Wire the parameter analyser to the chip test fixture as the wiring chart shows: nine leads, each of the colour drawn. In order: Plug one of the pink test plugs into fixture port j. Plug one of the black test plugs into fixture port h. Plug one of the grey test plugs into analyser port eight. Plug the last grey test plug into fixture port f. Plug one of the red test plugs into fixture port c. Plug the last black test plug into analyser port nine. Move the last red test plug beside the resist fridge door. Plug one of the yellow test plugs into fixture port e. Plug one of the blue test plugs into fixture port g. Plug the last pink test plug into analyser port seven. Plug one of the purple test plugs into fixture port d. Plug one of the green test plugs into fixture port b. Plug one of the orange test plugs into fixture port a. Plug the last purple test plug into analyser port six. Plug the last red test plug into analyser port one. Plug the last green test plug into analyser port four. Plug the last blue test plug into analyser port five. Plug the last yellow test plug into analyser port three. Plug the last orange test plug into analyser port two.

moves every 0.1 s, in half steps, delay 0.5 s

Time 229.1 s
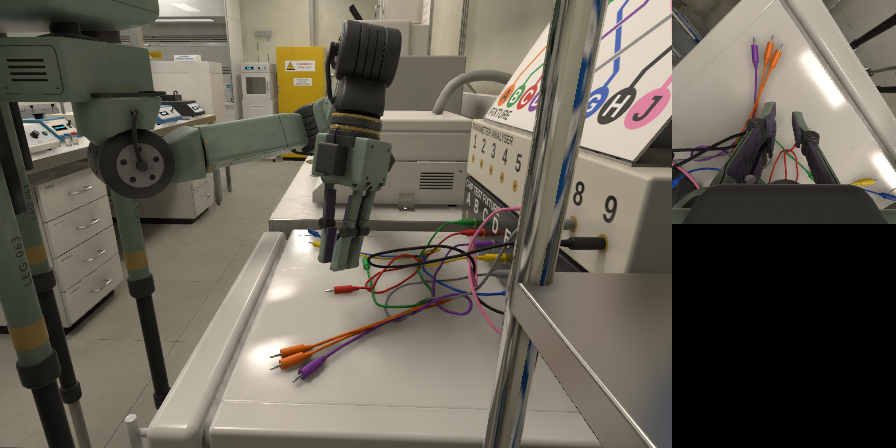C519 R497552370484597484429500571021e488522466

R489520485500502500500
hold
hold
hold
R486504495500498498495
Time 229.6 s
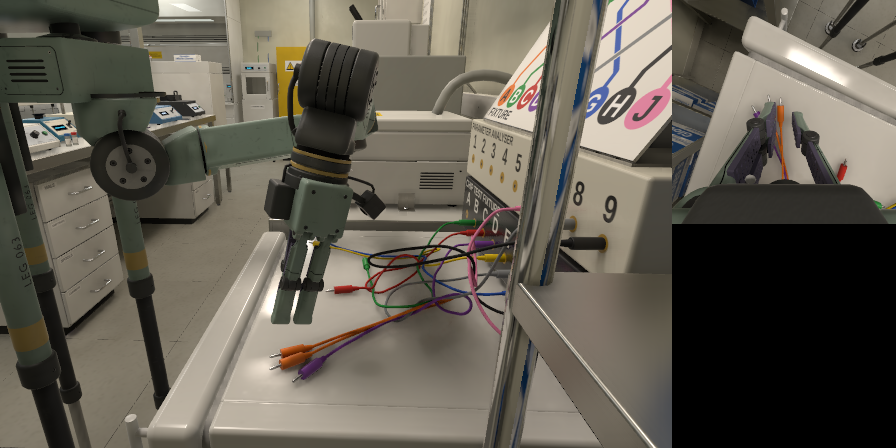C519 R485559352477597491463500593021e499521446

R471510490500498496500
R463514489503500488500
R467518492505500484500
R473524492507498484500e506476478
R484530495505498488500e503484484
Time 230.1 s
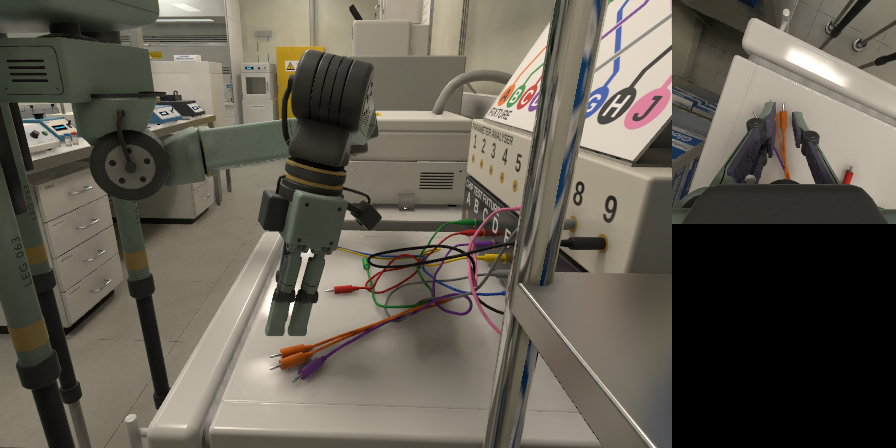C519 R484561351478597491463500593021e499522444

R492530497503498492500e503498492
R498524500e500504496
R500516500
R502510500500500500515
R502506494
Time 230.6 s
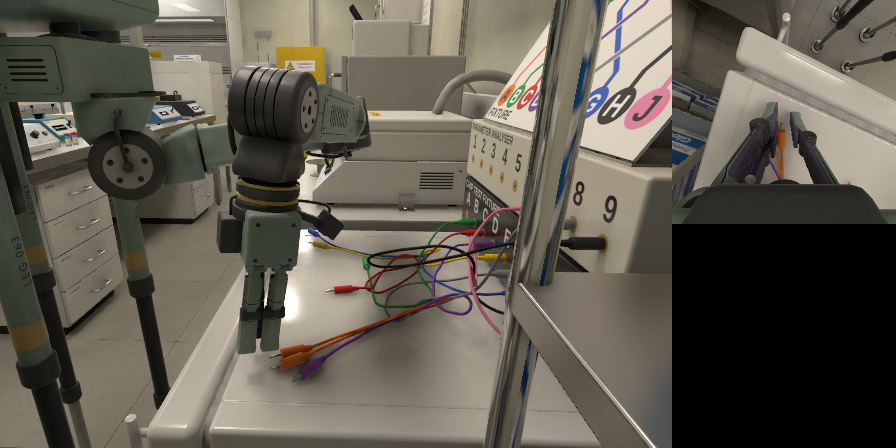C519 R476565349487599495462500593016e501518440

R505502488
hold
R500500496500500500486
R500500502
R500500504
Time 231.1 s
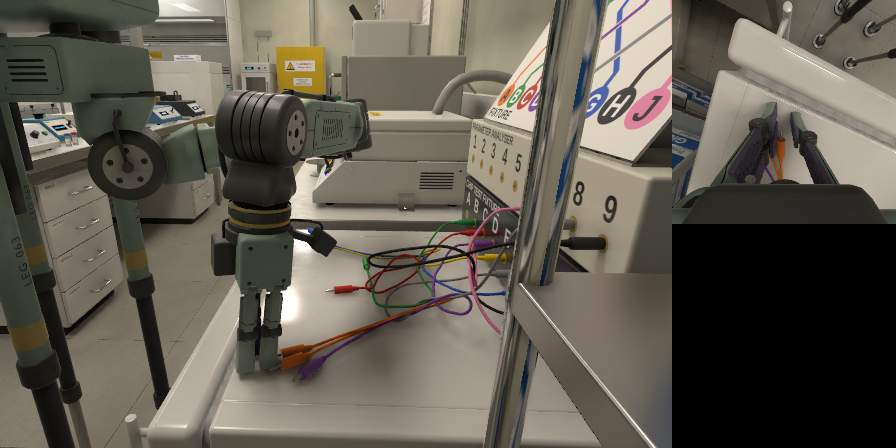C519 R475571348491599496461500592020e501519439

R509502509
R521502512
R527500512
R527500510
R525500510
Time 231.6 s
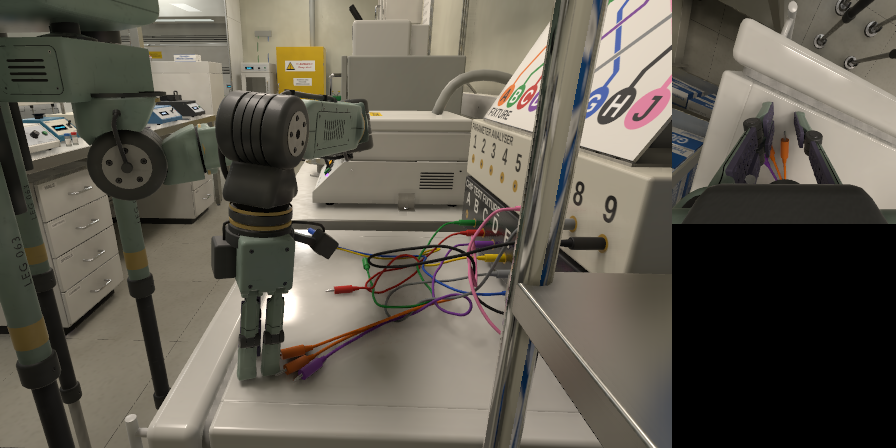C519 R476571347491599496461500592026e501519437

R523502510
R521502510
R521502510
R522502508e497496510
R520502507
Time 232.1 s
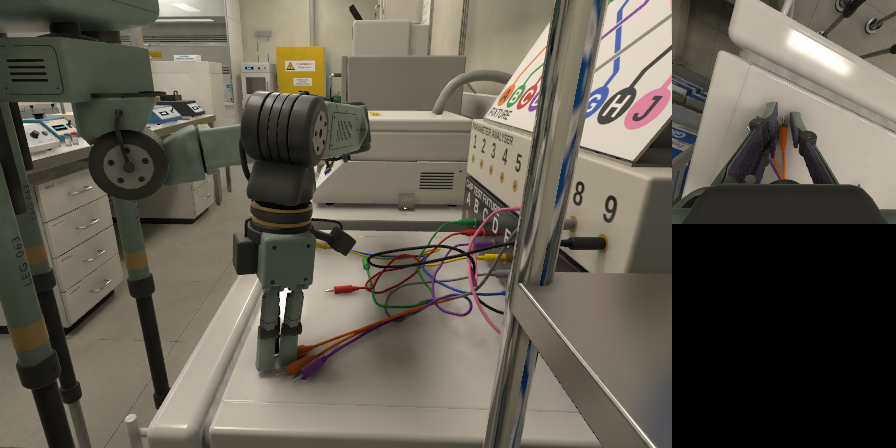C519 R481571350491599496461500592016e500520441

R516502507
R514502507
R512502505
R510502503
hold
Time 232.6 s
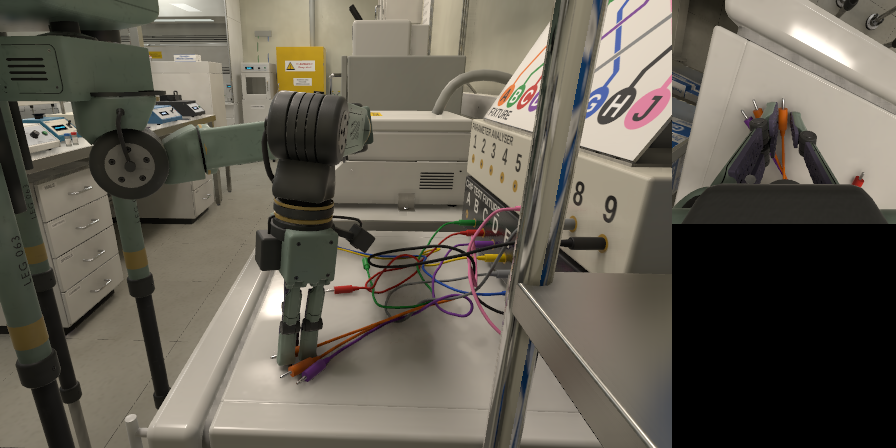C519 R487571352491599496461500592016e499521444

hold
R500502500500500500484
hold
hold
hold
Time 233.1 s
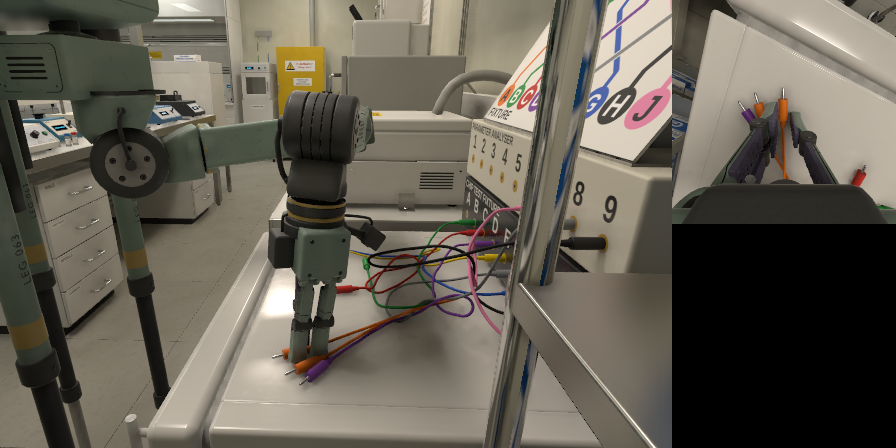C519 R489571353491599496461501592016e499521446

hold
hold
hold
hold
hold
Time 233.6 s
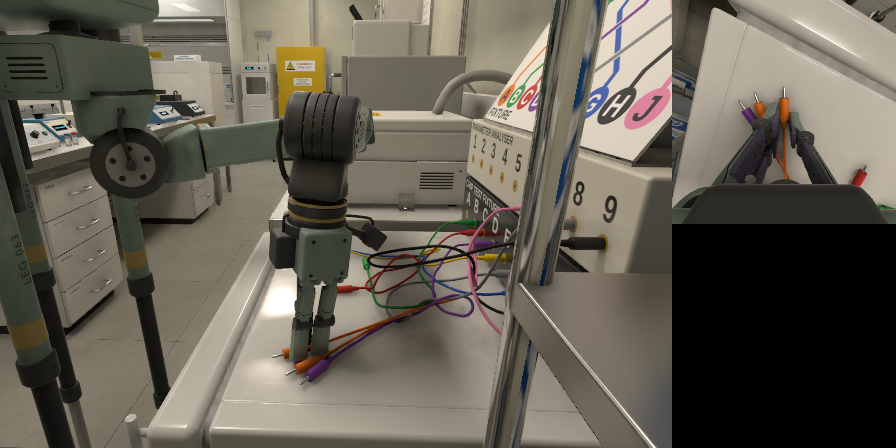C519 R490571353491599495461501592012e499521446

hold
R491486517
R479468535
R468446558
R463430573e463468567
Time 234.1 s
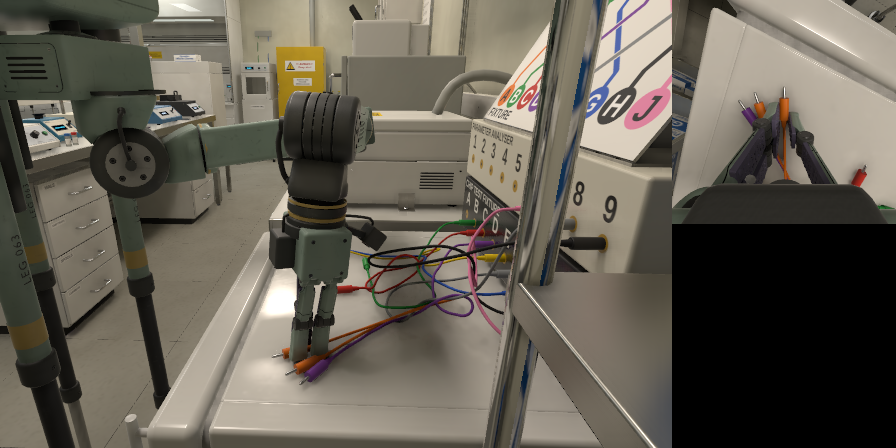C519 R490571353491599495461501592011e499521446

R465420590502494502500e452468579
R473416598502486502500e437462588
R484418603502470502500e411434600
R497426598502454504500e401438595
R509436591502438504500e404458583
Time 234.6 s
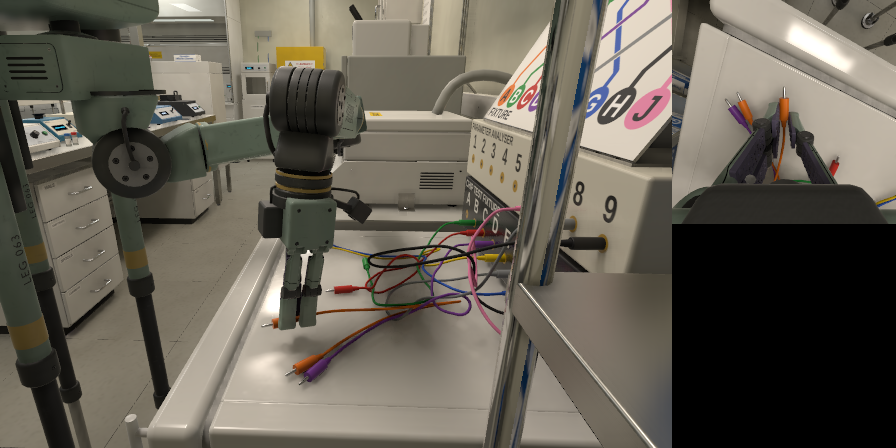C519 R485563362491600495461501592011e496519452

R520448586502428502500e407470569
R530460578502422500500e412472558
R537468573500420500500e417474544
R543476567500420500500e423474535
R546484563500422500500e430472525
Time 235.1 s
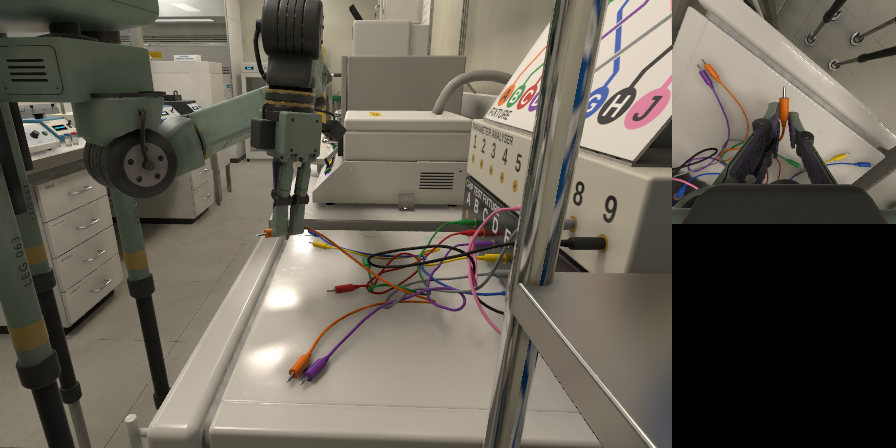C519 R480543386492599493439501580011e477506475

R552490564502422500500e447482518
R554496560502422500500e461490513
R558504558500420500500e465486508
R562508557500420498500e468476502
R564514555502422498500e476476498
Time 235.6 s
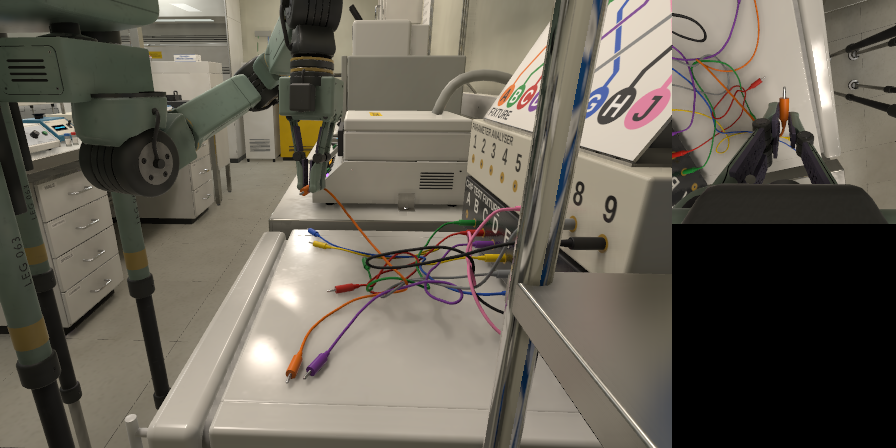C519 R489534406498599489402500521011e455500490

R564520551502422500500e494488498
R567526549502422500500e514516503
R569528545500422498500e522520502
R571534543500422498500
R575540544502426498500e531512492
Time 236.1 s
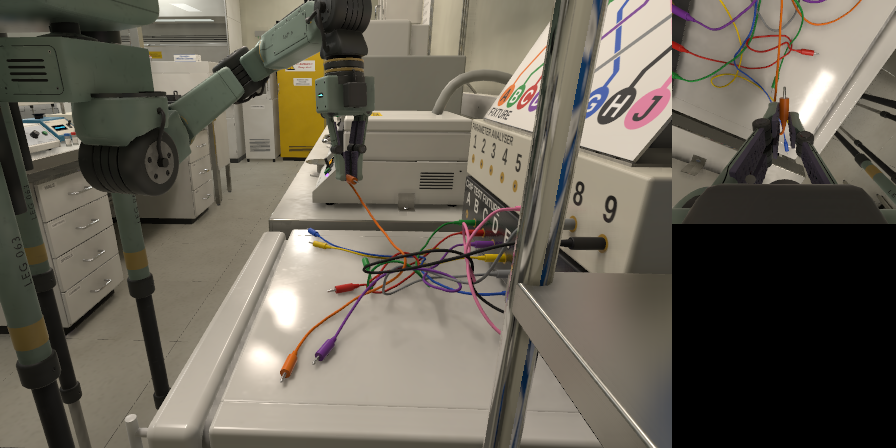C519 R504534421505599490412499452011e443496493

R585548542502436498500e547532491
R595558541500446498500
R598560535500466498500
R588552526502486498500
R569538513e546520479
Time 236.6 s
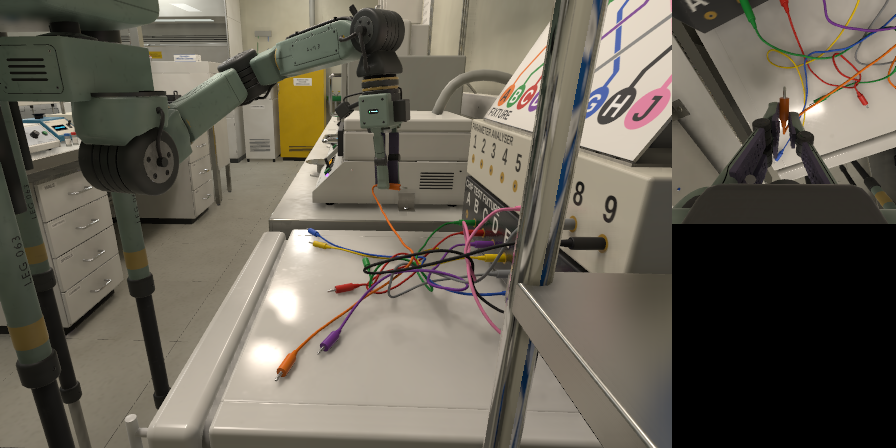C519 R522542434509600496465499406011e446496492

R550526506e531508482
R526512500
hold
hold
hold
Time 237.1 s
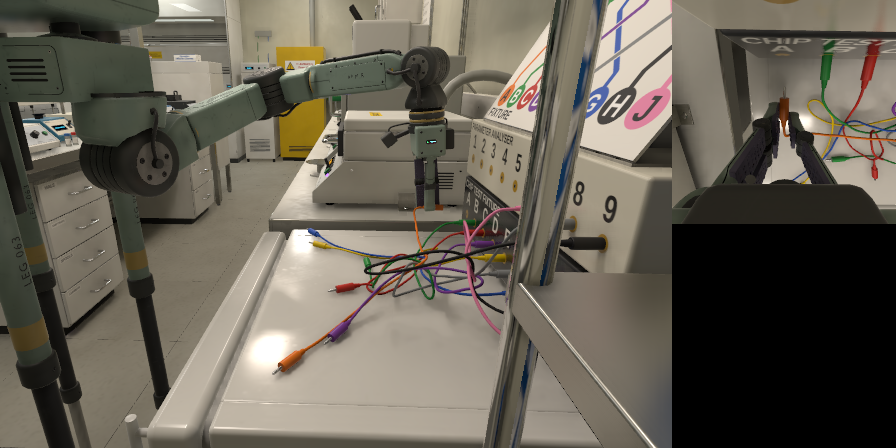C519 R545555443509600499498500400011e459505489

hold
hold
hold
R506500498
R512500499
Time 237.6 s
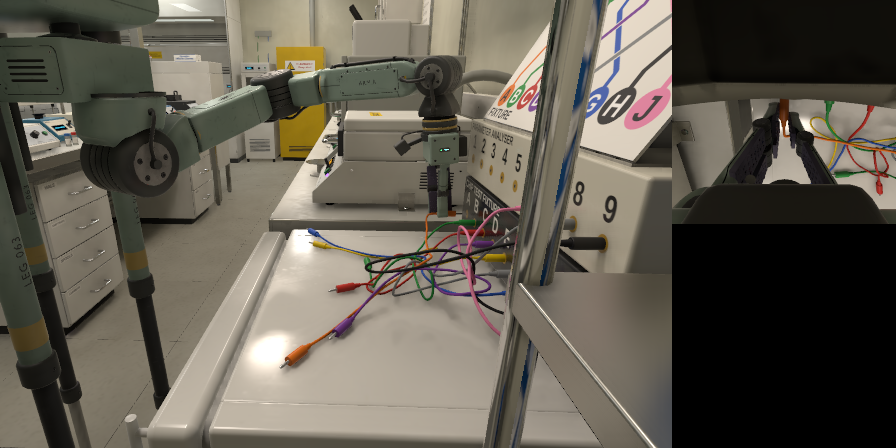C519 R549557443511599500497500400011e464506486

R514500499
R516500499500500498500
R514500499501500492500
R514502499499500486500
R516500499499500484500
R516498499499500488500
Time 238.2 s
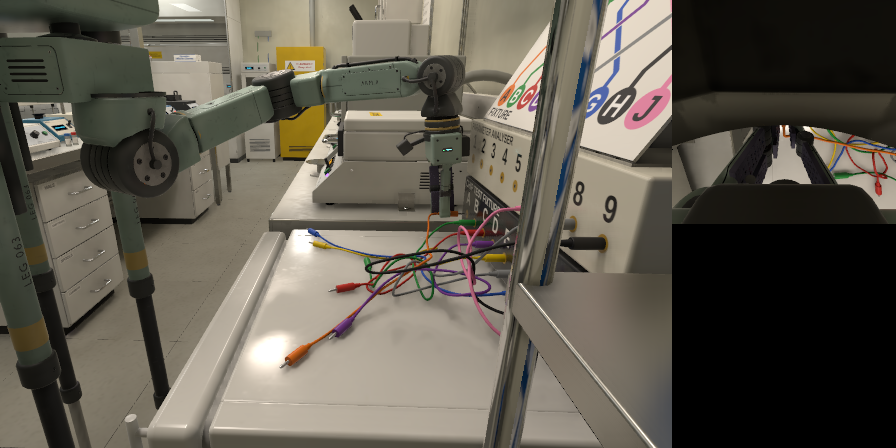C519 R551557443510599500497500400011e465506486

R518498499
R520498499
R518498499500500494500
R510500501
R502500500500500496500
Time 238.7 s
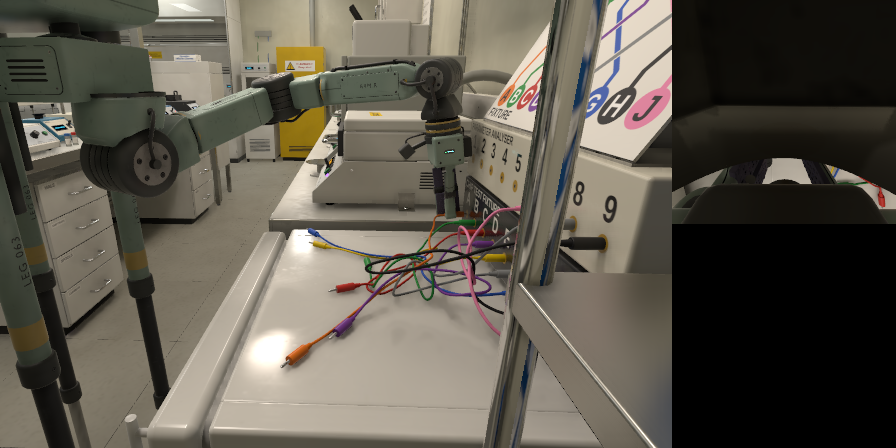C519 R553558443517599500497500400011e464507486

R496498500500500500500
hold
hold
R496500500500502500510
R496500500500502500509
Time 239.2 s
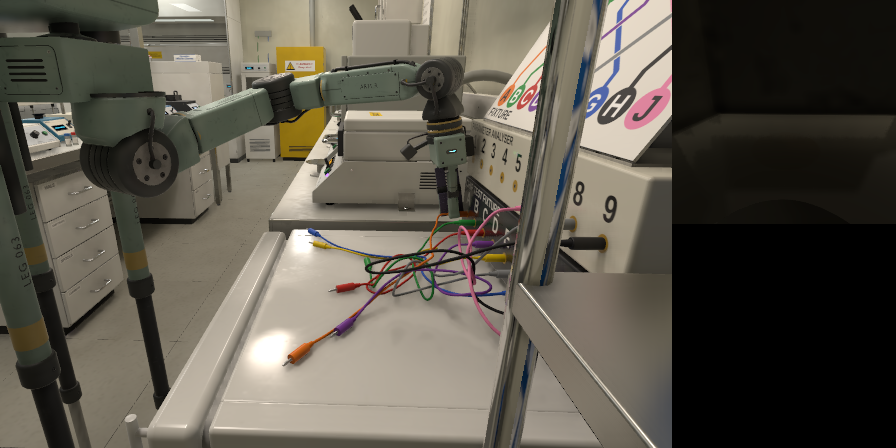C519 R555558443519598500497500400011e465508486

R498498502500500500500
hold
R496498500
R480486497
R462470493500504500500e473478510
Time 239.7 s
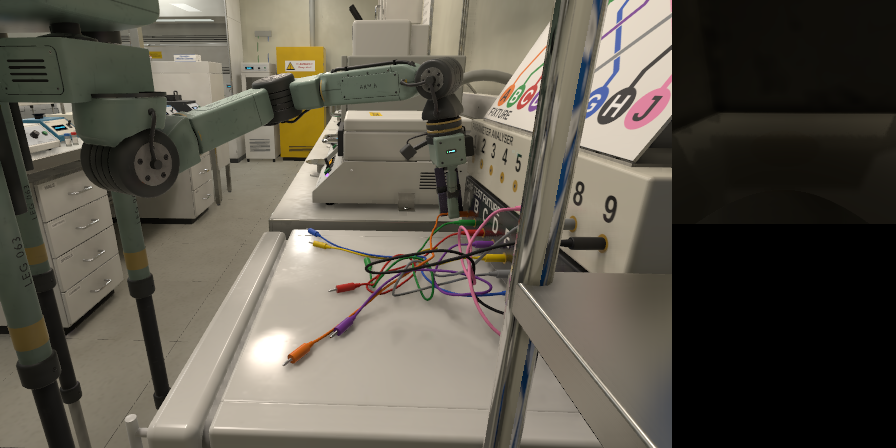C519 R554558443518598499497500400014e464508486

R446460476500522500500e465478515
R437462457500542500500e469488516
R440474445500560500500e479502513
R444484440500574502500e491514509
R449490434500580502500e504520504
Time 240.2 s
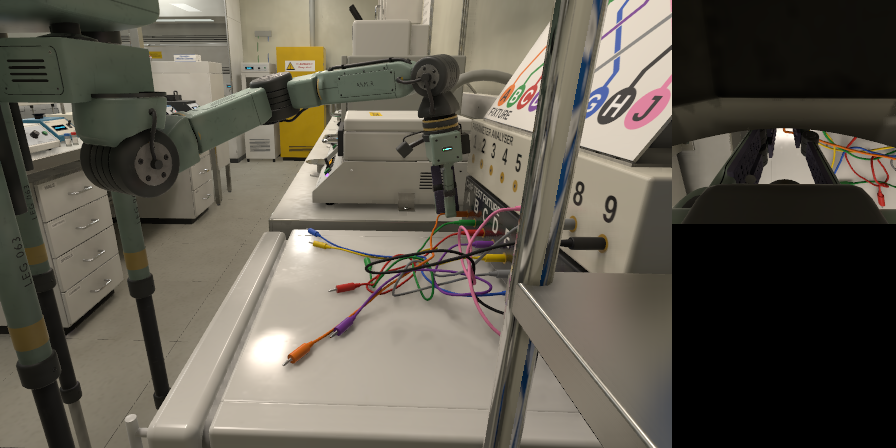C519 R553557443518598500497500400020e463507487

R449494426498580502500e514522499
R450498422500578502500e523522494
R450500416500576500500e531518486
R448502412500574500500e537518481
R447504408498574502500e544518475
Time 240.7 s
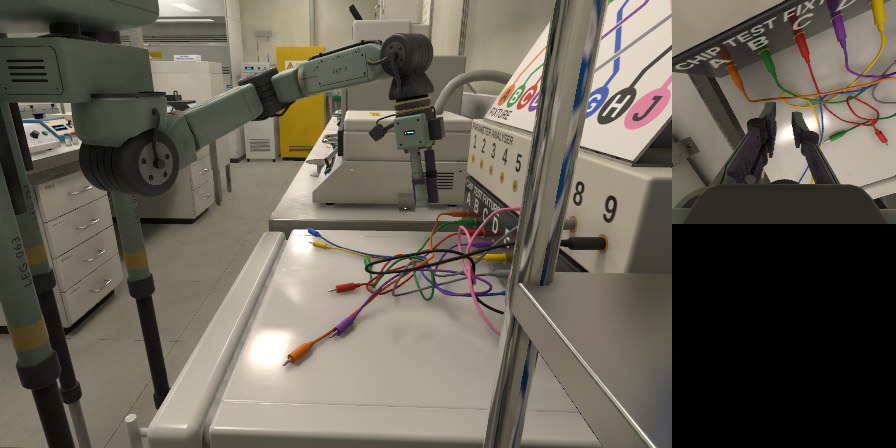C519 R537548431517598491451501413020e456505490

R449508408498572502500e550516468
R449512404500572502500
R449514404500572500500
R451516406498570500500e560516448
R449520404498570500500
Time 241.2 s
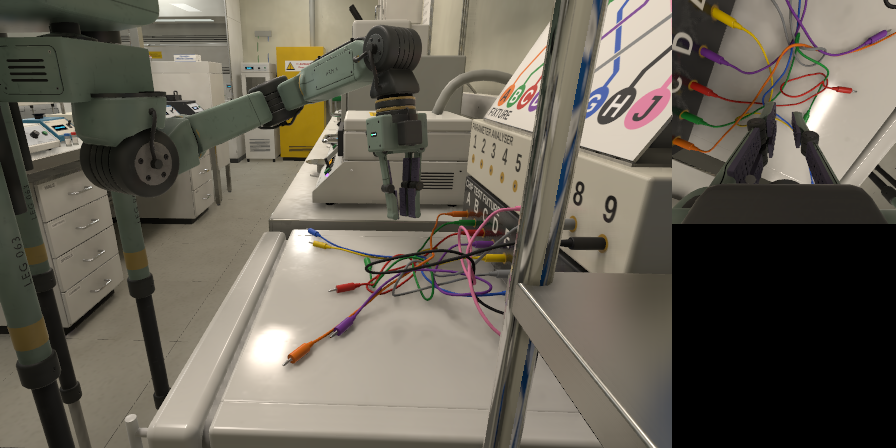C519 R523548409508598483407501464020e462510488

R451524404500566502500
R453530404500556502500e561516428
R460534415500542500500e551512432
R470534440498524500500e531512456
R483530465
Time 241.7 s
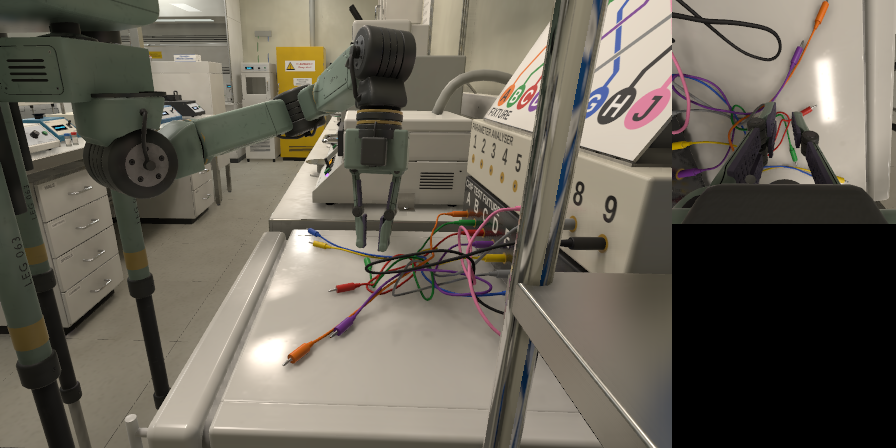C519 R510551385495598482404500528020e477514478

R493518485
R498506496
hold
R500500500500500500500
R500500498500500500496
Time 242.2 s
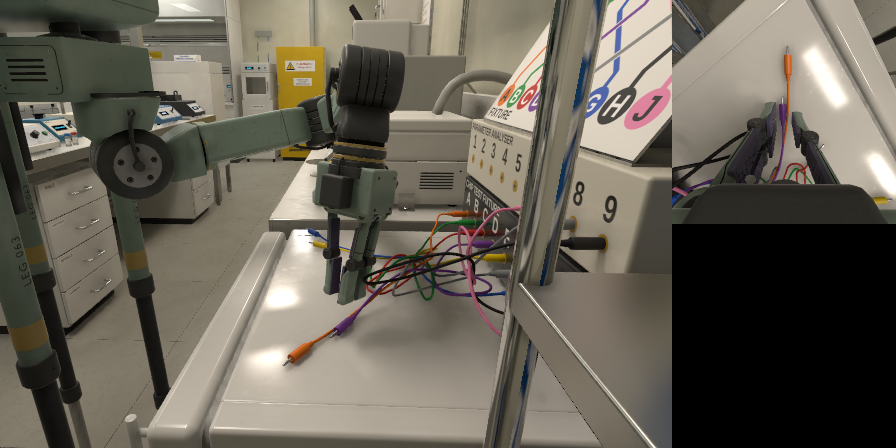C519 R500559364488598485422500562020e491518461

R499504484502500498500
R496510470504498496500
R493516463511498493500
R492518467513496489500
R496524478513496489500
R497530486511496491500
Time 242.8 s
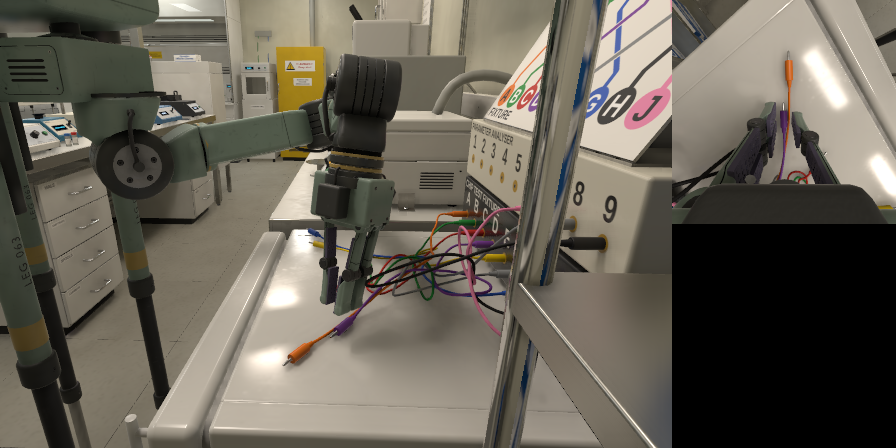C519 R499561363488598485421500562019e492519460

R500530494e505494486
R500524498
R500516502
R498512502500500500528
R489506507
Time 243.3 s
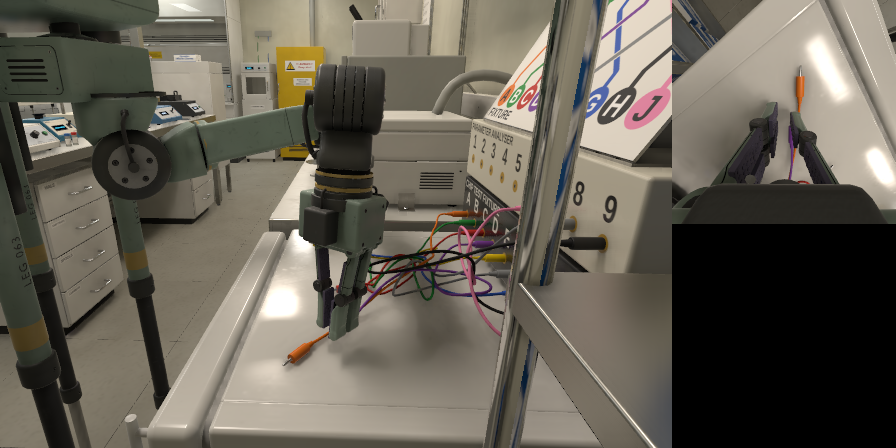C519 R498565355495600493420500560016e497515449

R481500515
R483500513
hold
hold
R500500500500500502472
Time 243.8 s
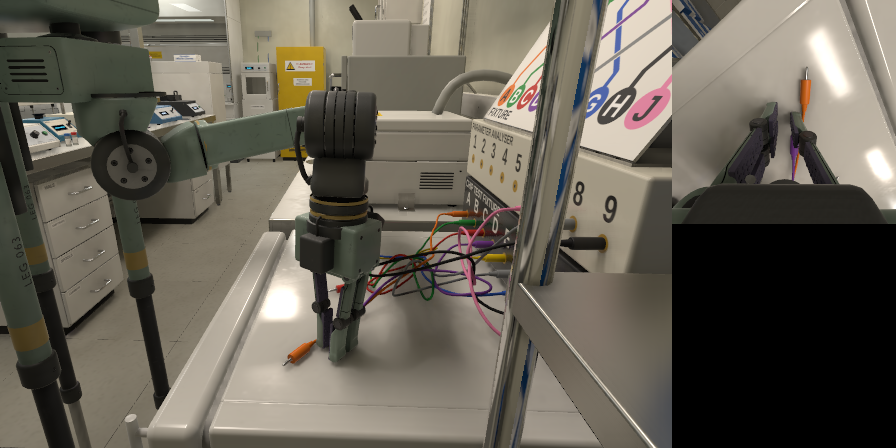C519 R498571355497600496419500559017e497515447

hold
hold
hold
hold
hold
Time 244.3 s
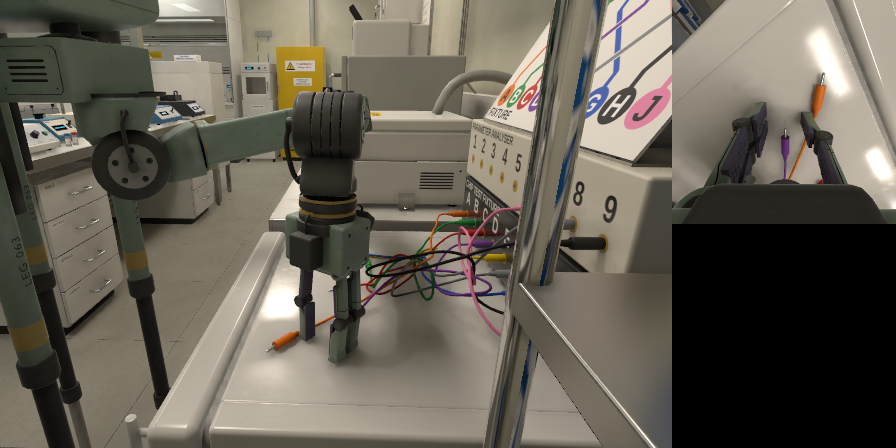C519 R495571357497600496419500559044e497515449

hold
hold
R500500502
R507500511
R515500519
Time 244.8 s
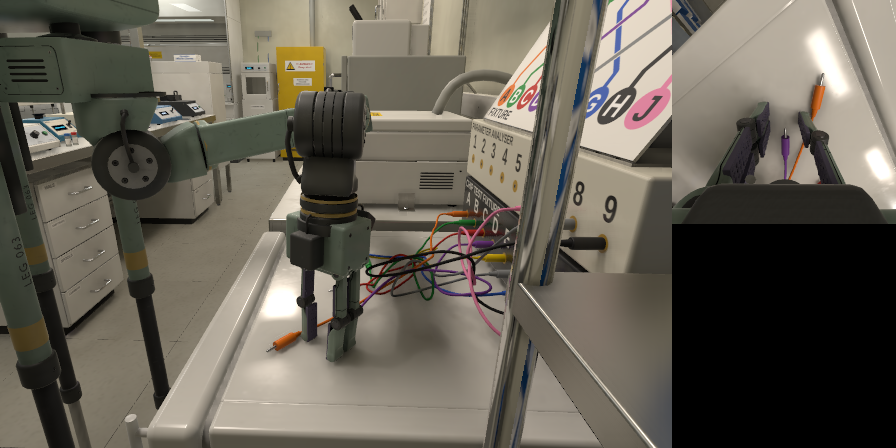C519 R495571357497600496419500559034e497516449

R518502523
R516502523
R515502521
R515502521
R515502519e491496517
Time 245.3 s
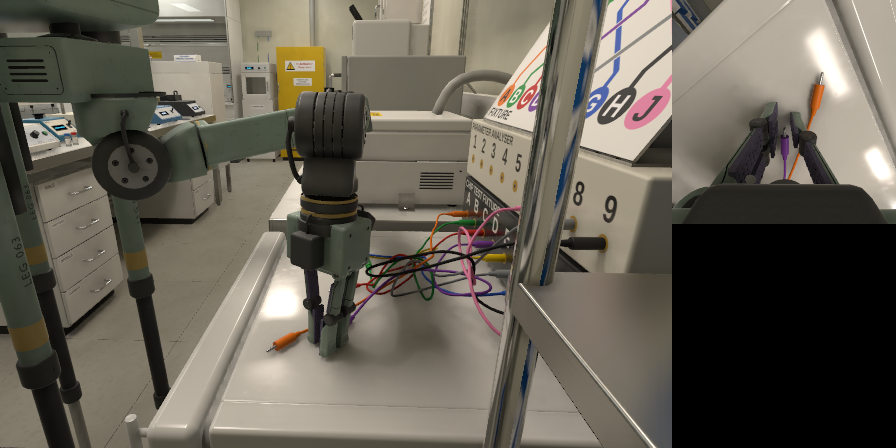C519 R495571357497600496419500559016e496516450

R515502519
R511502515
R511502513
R509502511
R505502508
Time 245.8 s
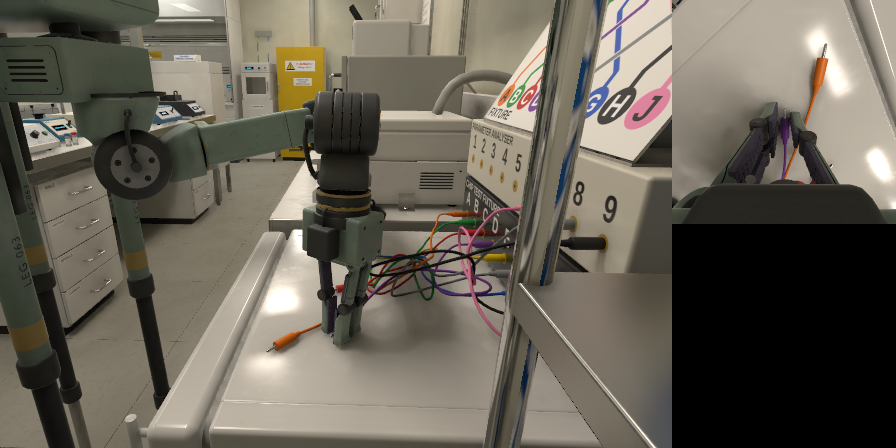C519 R499571363497600496419500559016e494517455

hold
R502502502
R502502502500500500484
hold
R500502500
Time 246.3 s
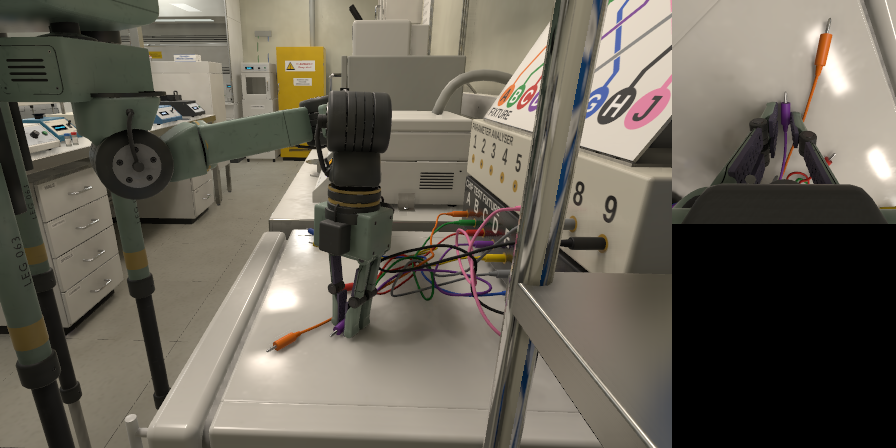C519 R502571367497600496419500559016e492517459

hold
hold
hold
hold
hold
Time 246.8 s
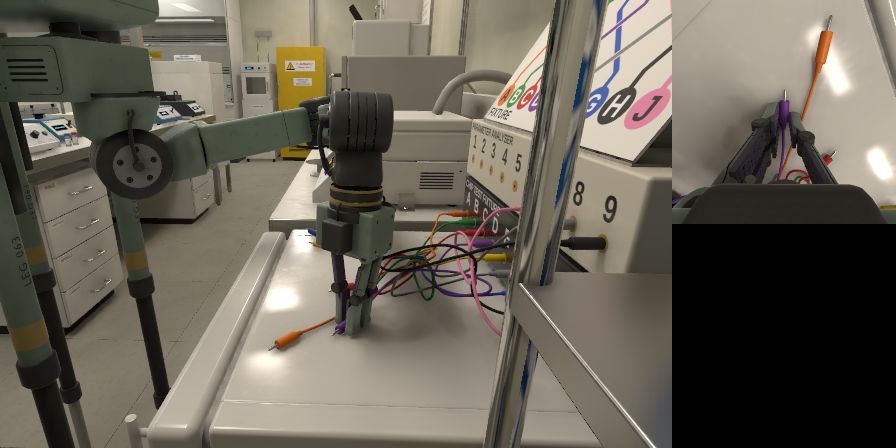C519 R503571368497600496419500559012e492517459

R496480504
R495454508500498500500
R501422512500490500500e487458507
R509406517500476500500e483446507
R519410515500454500500e479440509
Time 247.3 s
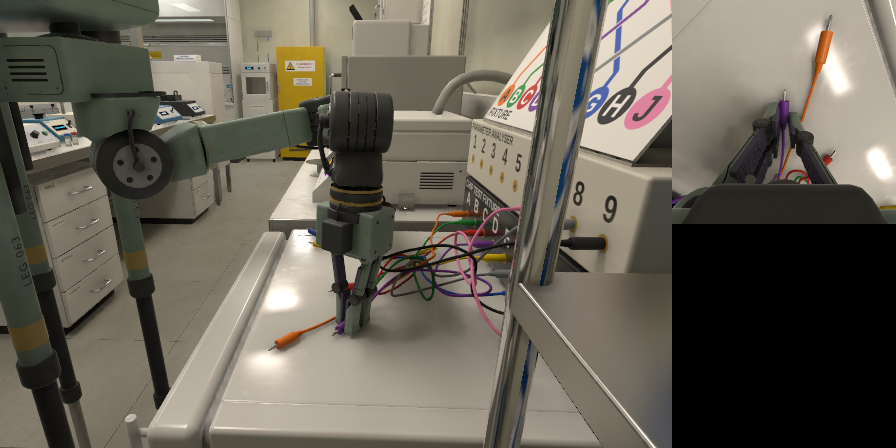C519 R503571368497600496419500559011e492517459

R523426514500436500500e480444505
R529440512500424502500e480448503
R531454510500422502500e480452501
R535460509500420500500e480452499
R537462509500422498500e484462497
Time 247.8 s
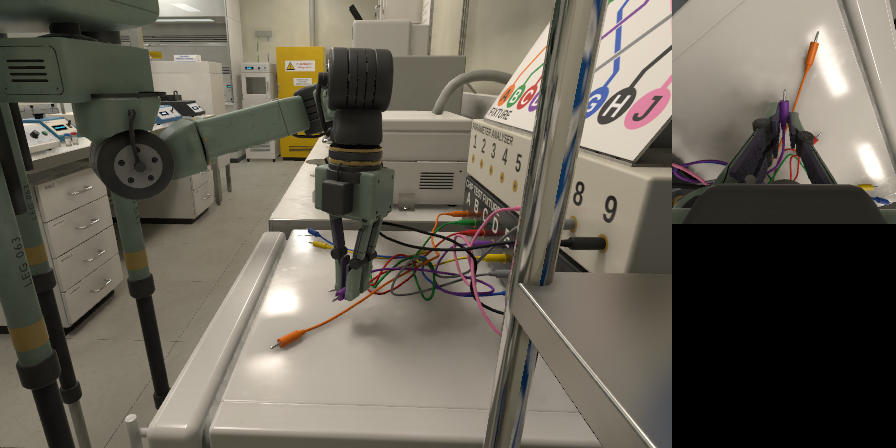C519 R503557370498600495415500552011e489510461

R539466509500422498500e498486494
R541472509500424500500
R546474507500420500500e501486488
R546476507500422500500e507494484
R548480507500420498500
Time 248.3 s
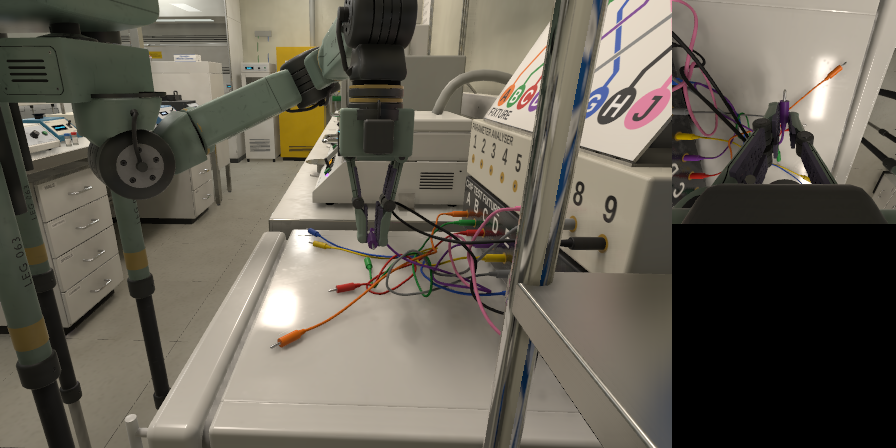C519 R510542373500600494400500490011e484497461

R550484506500422498500
R556484506500422498500e510492477
R562486504500426498500e518504471
R574492505500442500500e519502465
R582494504500462500500
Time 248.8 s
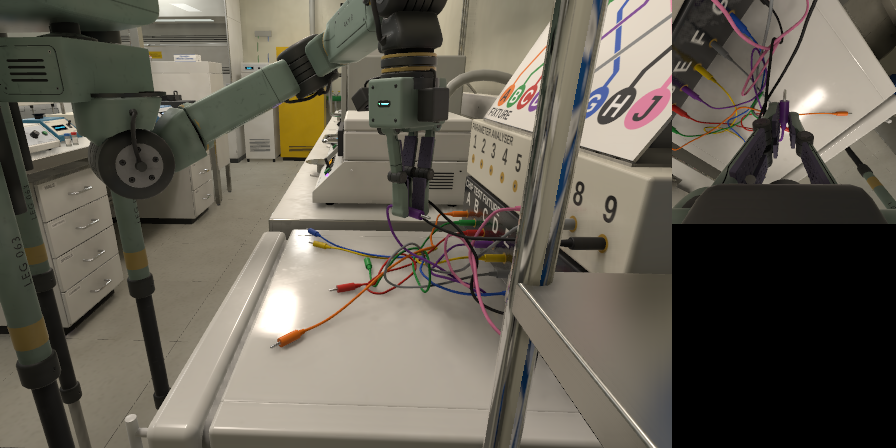C519 R520535375504600496426500433011e484493459

R568496503500482498500
R550500502
R526502500
hold
hold
